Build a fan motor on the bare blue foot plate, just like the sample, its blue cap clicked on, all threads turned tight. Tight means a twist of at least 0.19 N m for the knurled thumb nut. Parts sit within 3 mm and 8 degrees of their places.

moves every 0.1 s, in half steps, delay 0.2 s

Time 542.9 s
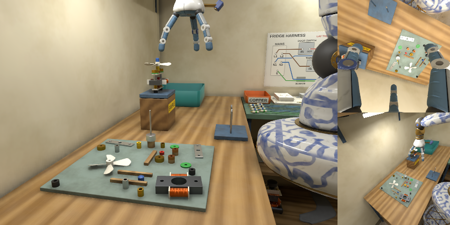C514 R516498439501600500462500408142t500418647i571541647m429541647e589423407

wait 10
R500502500t500506500i495497500m505497500
Rt500512500i490494500m510494500
R500502500t500511500i490494500m510494500
Rt500509499i491495499m509495499
Rt500506500i491495500m509495500
Rt500505500i490495500m510495500
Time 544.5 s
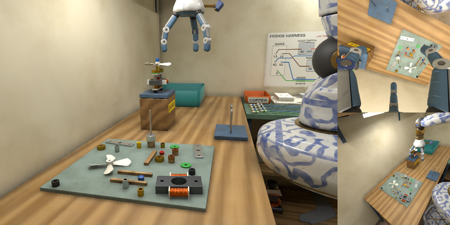C514 R515498439501600500462500408126t500429647i562535647m438535647e589423407

Rt500506500i490494500m510494500
Rt500507500i490494500m510494500
Rt500508500i491495500m509495500 B500503500
Rt500508500i496498500m504498500 B500511500
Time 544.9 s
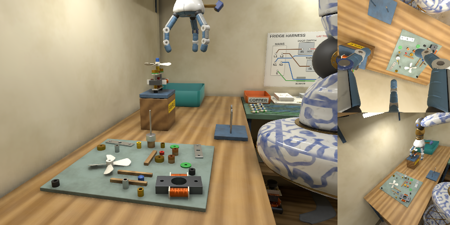C514 R515498439501600500462500408104t500436647i550529647m450529647e589423407

Rt500508500i497498500m503498500 B500521500
Rt500508500 B500531500
Rt500504500i488493498m512493498 B499538500
Rt500499500i499499500m501499500 B499542500
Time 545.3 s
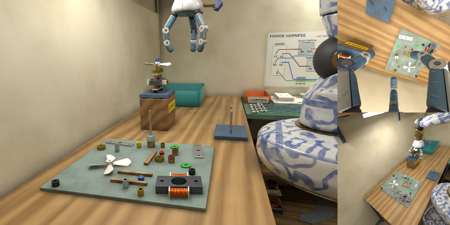C514 R514498435500600500462500408087t500446647i543525647m457525647e588423403

Rt500501500i499500500m501500500 B500544500
Rt500502500i505503501m495503501 B500545500
B499542500
Ri502501500m498501500 B499535500
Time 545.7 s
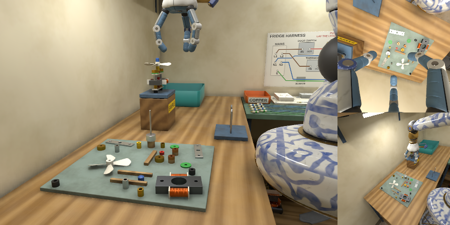C514 R508498420500600500462500408076t500449647i538522646m462522646e581423386

B500527500
B500517500
hold
hold
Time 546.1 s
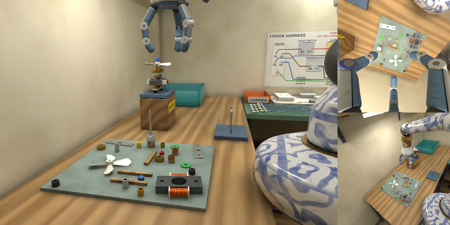C514 R501498403501600500462500408080t500452647i541524647m459524647e575423372

hold
hold
hold
hold
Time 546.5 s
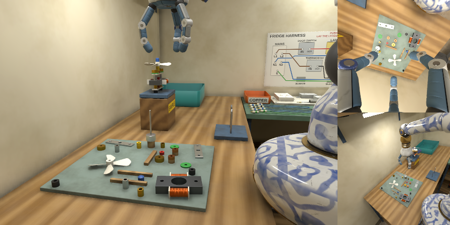C514 R500498402501600500462500408080t500452647i541524647m459524647e574423370

R489490494t500503500i497498500m503498500
R471488486500504500500t500509495i492495494m508495494
R446516477500508500500t500512490i490494490m510494490
R425552466500512500500t500512488i490494487m510494487
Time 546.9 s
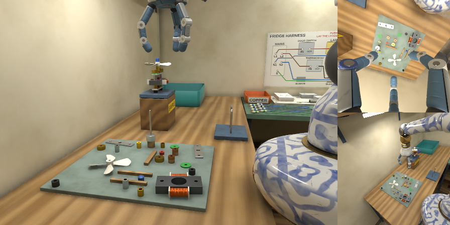C514 R500497402501600500462500408079t500452647i541524647m459524647e574423371

R414576460500514500500t500512491i490495491m510495491
R412588458500516503500i490495495m510495495
R410592458500516503500t500505498i491495499m509495499
R411594457500514503500t500502499i495497499m505497499
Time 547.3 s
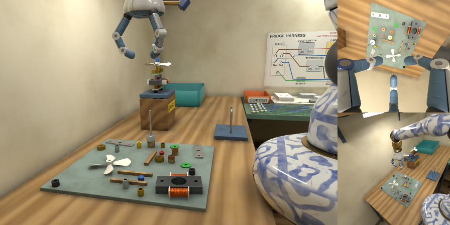C514 R485507395502600500454501411049t500468635i528516634m472516634e561426374

R411594457500514503500t500503499i496497500m504497500
R411592457500516503500t500505500i496497500m504497500
R410592458501516504500t500506500
R411594460501514504500
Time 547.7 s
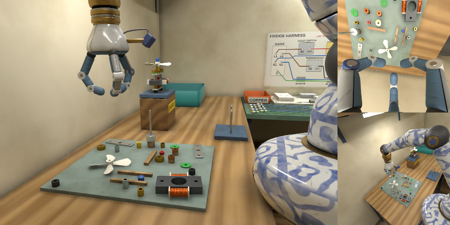C514 R466527386502600499444501417033t500473633i520512633m480512633e541437375

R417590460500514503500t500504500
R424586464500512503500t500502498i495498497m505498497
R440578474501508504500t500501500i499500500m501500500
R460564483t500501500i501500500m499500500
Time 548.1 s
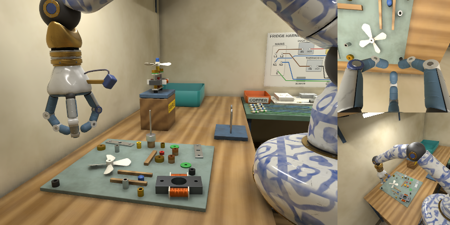C514 R447547377502600500435501424023t500479633i517509633m483509633e522454372

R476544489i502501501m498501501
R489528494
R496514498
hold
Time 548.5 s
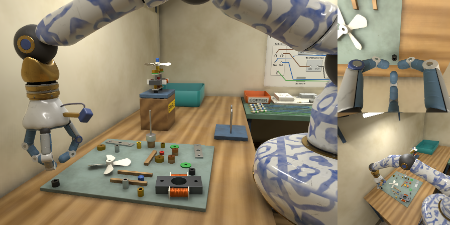C514 R437561372501600500432501426021t500481632i516509632m484509632e512468370

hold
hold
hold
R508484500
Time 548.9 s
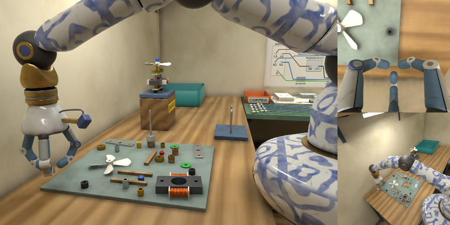C514 R436563372500600500432500426021t500481632i516509632m484509632e512469370

R520472498
R541482497
R555504495499502499500
R545516496
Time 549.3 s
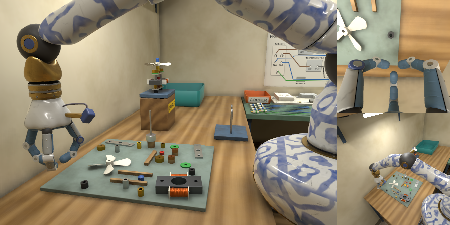C514 R440560372500600500432500426021t500481632i516509632m484509632e514466370

R526518498
R510512499
hold
hold
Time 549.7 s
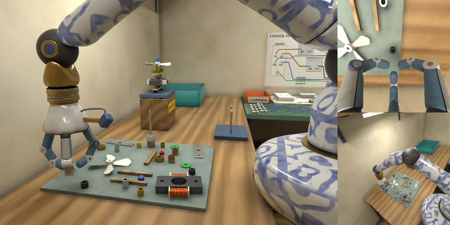C514 R448563371500600500432500427021t500481632i516509632m484509632e518458370

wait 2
R514502498
R528508495
R530526497
R521540497
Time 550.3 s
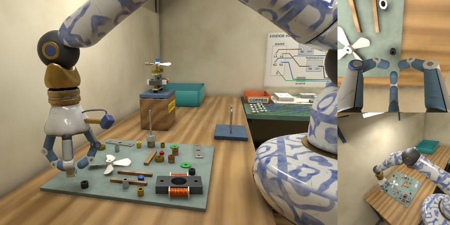C514 R449563371500600500432500427021t500481632i516509632m484509632e519458370

R511538498
R504526499
R500514500
hold
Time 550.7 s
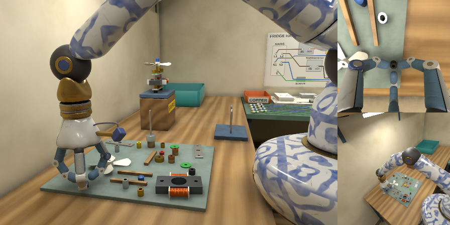C514 R454570370500600500432500427021t500481632i516509632m484509632e519458370

hold
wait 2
Rt500503500i498499500m502499500
Rt500505500i496498500m504498500
Rt500505500
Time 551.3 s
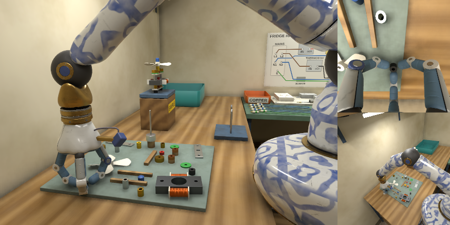C514 R454572370500600500432500427021t500481632i516509632m484509632e518459370

Rt500504500i496498500m504498500
Rt500504500i496497500m504497500
Rt500500499i498499499m502499499
Rt500503497i495497496m505497496
Rt500506495i491495492m509495492
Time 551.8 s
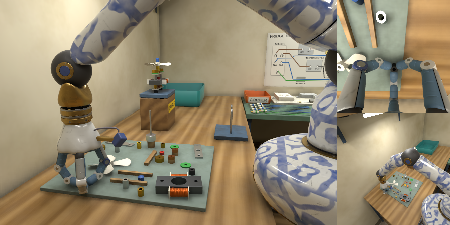C514 R454572370500600500432500427012t500487633i513507633m488507633e518459370

hold
hold
R504486504m508496495
R514470512
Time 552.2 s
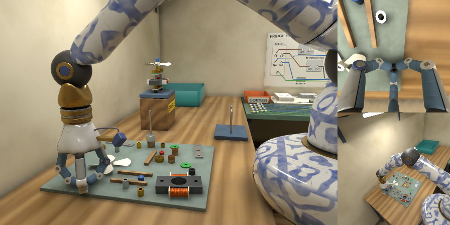C514 R454572370500600500432500427010t500487631i512507632m488506631e518459370

R536454530
R558448548
R579454565e560438521
R592464576
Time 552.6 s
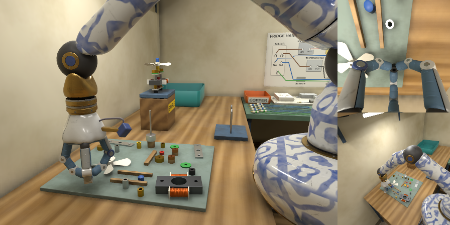C514 R458566373500600500432500427010t500487631i512507632m488506632e522453371

R596472580
R597474582
R597474582
R599472580
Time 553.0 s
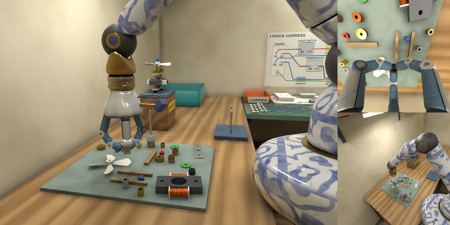C514 R476558389499600500432499427010t500487631i512507632m488506632e536440377

R597472579
R599474580
R597474582
R599474583
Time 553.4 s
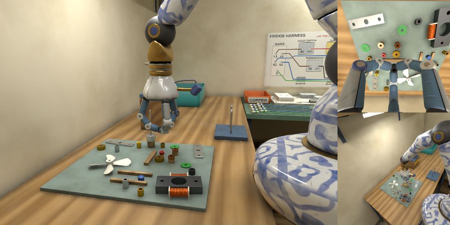C514 R498552406499600500432499427010t500487631i512507632m488506632e552432382

R599474580501502499500
R599474580
R599472583
R597472582500500497500
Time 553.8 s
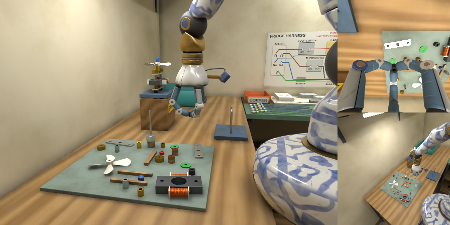C514 R516547421499600499432499427010t500487631i512507632m488506632e565427385

R592476576
R586482570
R570496558
R553508546
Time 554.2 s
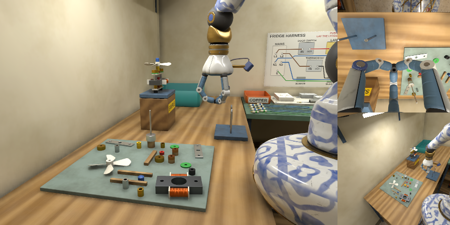C514 R537541438499600499431499427010t500487631i512507632m488506632e573426386

R533512530
R519514515
hold
hold
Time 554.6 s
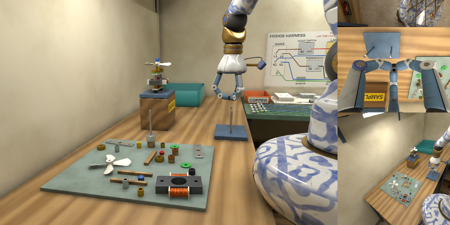C514 R552541450499600499431499427010t500487631i512507631m488506632e574427391

R500500500
hold
hold
hold
hold
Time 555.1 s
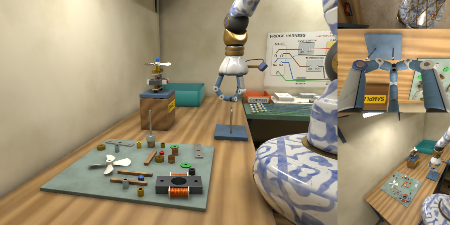C514 R553542451500600500431500427010t500487631i512507631m488506632e574427392

R501514501
R503528503
R503528503
R501522501i492494494m509497494
R501512501
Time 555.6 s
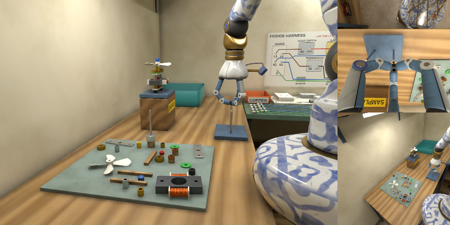C514 R553546451500600500431500427010t500487631i512507631m488506632e573428394

hold
R500500500
hold
hold
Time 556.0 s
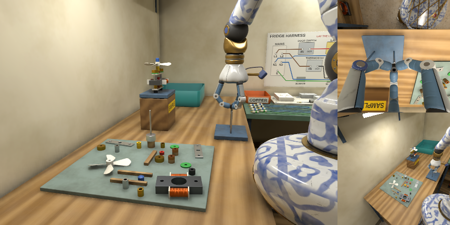C514 R553548452500600500431500427010t500487631i512506632m489507631e573429396

R500504500
R500508500
R500512500
R500512500
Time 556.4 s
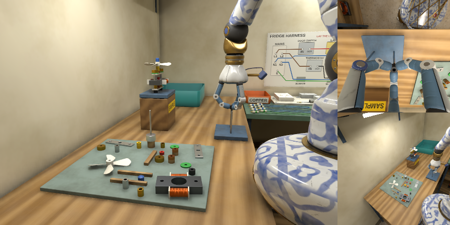C514 R553549451500600500431500427010t500487631i512506632m489507631e572429396

R500510500
R500508500
hold
R500502500
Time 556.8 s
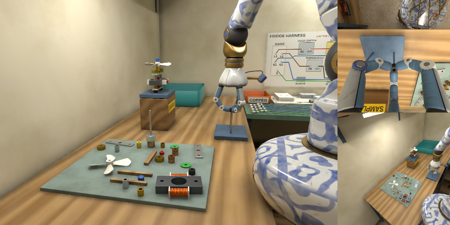C514 R553552451500600500431500427010t500487631i512506632m489507631e572430398

hold
hold
R500512500
R500528500
R501542501
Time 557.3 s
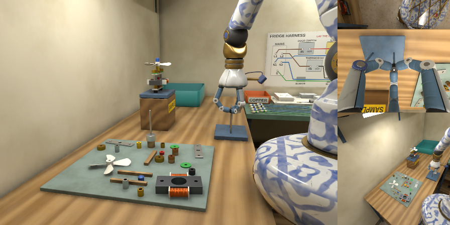C514 R553552452500600500431500427010t500487631i512506632m489507631e571430398

R500550500
R500552500
R500550500i491496494m508496495
R500538500
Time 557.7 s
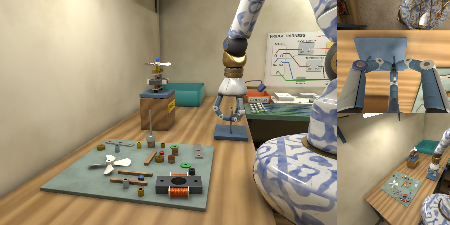C514 R553561452500600500431500427010t500487631i512506632m489507631e569434404

R500524500
R500510500
R500504500
hold
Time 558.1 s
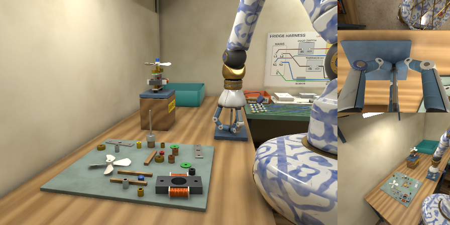C514 R553569452500600500431500427010t500487631i512507632m489507631e567438409

hold
R500500500t500504498i493496496m506497496
Rt500501499i498499499m502499499
Rt500499500i501500500m499500500
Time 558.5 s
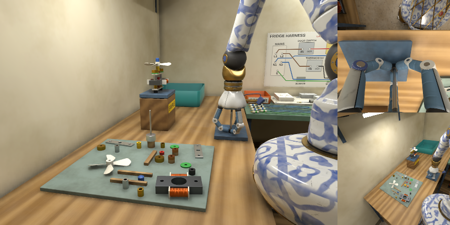C514 R553570452500600500431500427010t500487631i512507632m489507631e567438410

R500498500t500499500i501501500m499501500
R500496500t500498500i501501500m498501500
R500494500t500498500i502501500m498501500
R500484500t500497500m498501500
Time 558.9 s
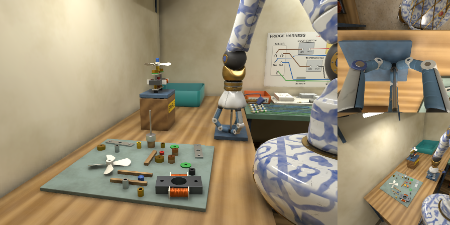C514 R553570452500600500431500427014t500486632i513508632m487507632e567438410

R500468500
R500436500t500498500i501501500m499501500
R501408499i501501500m499501500
R499388496i501501500
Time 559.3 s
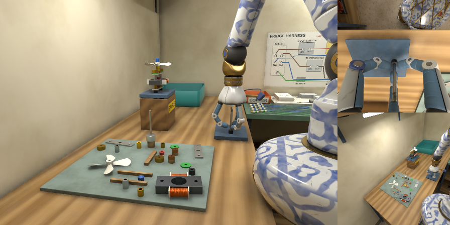C514 R553564452500600500431500427018t500483632i515508632m485508632e568436407

R489386488499506499500
R461422457499530499500t500499501m499500501
R434470425499558501500
R423504408499572501500
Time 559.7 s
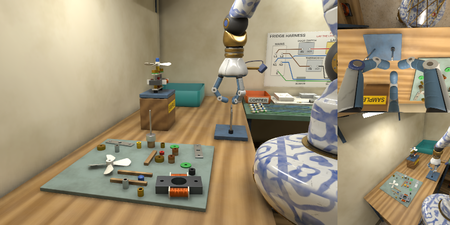C514 R551541450500600501428500431020t500482632i516509632m485509632e574427392

R425520401497578500500
R426526397497580500500
R429528394499580501500
R435528391497580503500
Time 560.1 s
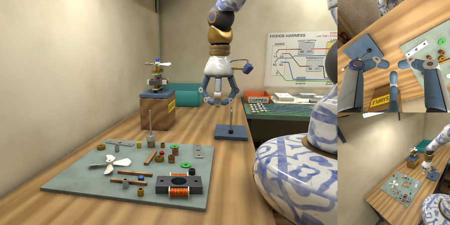C514 R537541432500600501404501471021t500481633i516509632m484509633e573425382

R439528387497580503500
R444528386499580501500
R449532386499576501500
R459544396497566503500
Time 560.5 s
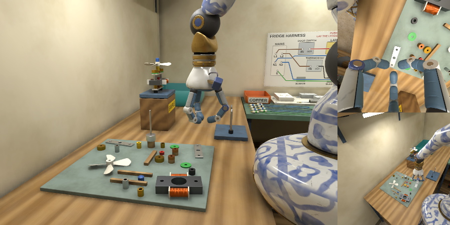C514 R522548406501600501408500538021t500481633i516509632m484509633e568425377

R468556412497552503500e441516478
R481562441499528501500
R489558467499508501500
R495544486
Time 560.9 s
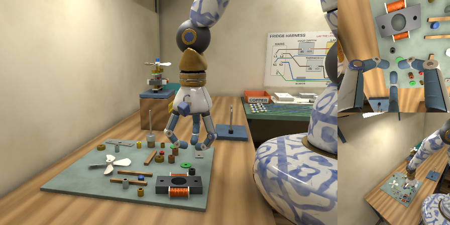C514 R514557387501600501431500573021t500481633i516509632m484509633e558427371

R499528493
hold
hold
R500500500
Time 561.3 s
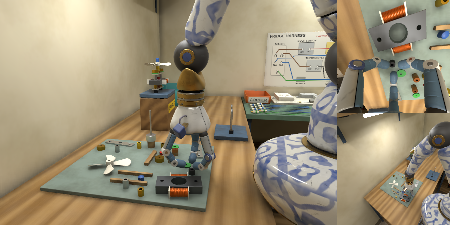C514 R513567382500600500434500575021t500481633i516509632m484509633e548431371

hold
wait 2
R504510502
R508520503
R507522505
